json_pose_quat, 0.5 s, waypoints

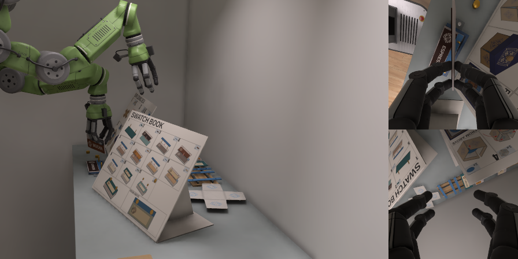R 536 -154 347, 34 -2 -94, 55 82 18, 69, tips 18 -42 147, 18 43 147, -18 43 147, -18 -43 147. L 411 10 116, 7 2 -100, 97 25 7, 0, tips 18 7 147, 18 -7 146, -18 -6 146, -18 8 146. Base. Camera 20 -1366 496, 49 84 -22, 87 -50 6
{"right": {"position": [0.536, -0.154, 0.347], "rotation": [0.166, 0.301, 0.938, 0.044], "gripper": 0.069, "thumb": [0.018, -0.042, 0.147], "index": [0.018, 0.043, 0.147], "middle": [-0.018, 0.043, 0.147], "ring": [-0.018, -0.043, 0.147]}, "left": {"position": [0.411, 0.010, 0.116], "rotation": [0.022, 0.611, 0.791, 0.030], "gripper": 0.000, "thumb": [0.018, 0.007, 0.147], "index": [0.018, -0.007, 0.146], "middle": [-0.018, -0.006, 0.146], "ring": [-0.018, 0.008, 0.146]}, "base": [0.000, 0.000, 0.000]}

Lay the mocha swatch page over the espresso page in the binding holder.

{"right": {"thumb": [0.018, -0.043, 0.147]}, "left": {"position": [0.411, 0.010, 0.121], "rotation": [-0.051, 0.502, 0.859, -0.085], "thumb": [0.018, 0.000, 0.143], "index": [0.018, 0.002, 0.142], "middle": [-0.018, 0.003, 0.142], "ring": [-0.018, -0.002, 0.142]}}
